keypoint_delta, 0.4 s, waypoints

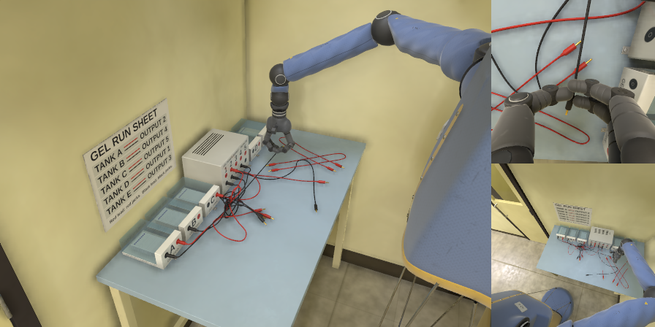R 125 953 1525, 0 100 -1, -91 0 41, 0, tips 0 -11 159, 15 0 158, -15 11 161. Base. Camera 1016, -1 55 83, 100 2 0

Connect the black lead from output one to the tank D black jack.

R504500508501499500501499500t500508495i500497499m500491496 B500500500
